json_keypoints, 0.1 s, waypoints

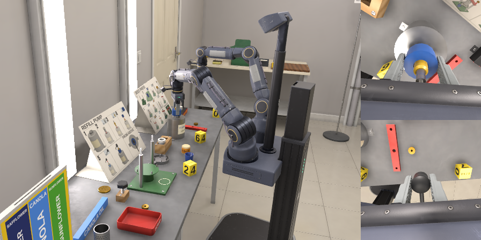R 537 -311 1048, 0 0 -100, 26 -96 0, 31. L 559 -37 944, 0 0 -100, 68 -73 0, 55. Base. Camera -444 1761 1667, 45 -82 -35, -87 -49 3
{"right": {"points": [537.0, -311.6, 1167.6, 530.0, -286.9, 1047.7, 543.3, -335.8, 1047.6]}, "left": {"points": [559.7, -36.7, 1064.0, 584.8, -64.5, 943.9, 533.8, -9.2, 944.0]}, "base": [0.0, 0.0, 0.000]}

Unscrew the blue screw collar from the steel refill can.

{"right": {"points": [537.2, -311.9, 1167.9, 534.7, -302.0, 1047.9, 539.9, -321.3, 1047.9]}, "left": {"points": [559.5, -37.3, 1065.1, 587.0, -54.6, 945.0, 531.1, -20.2, 945.2]}, "base": [0.9, 0.7, -0.001]}
